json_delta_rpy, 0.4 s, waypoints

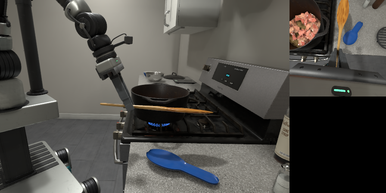R 425 286 155, 30 29 -91, 66 -75 -2, 10. Camera 833 -67 348, -67 69 -28, 71 70 3

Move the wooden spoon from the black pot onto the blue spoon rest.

{"arm": {"position": {"x": 19.9, "y": -12.0, "z": -64.5}, "rotation": {"roll": 5.5, "pitch": 3.4, "yaw": -28.5}, "grip": 0.00}}
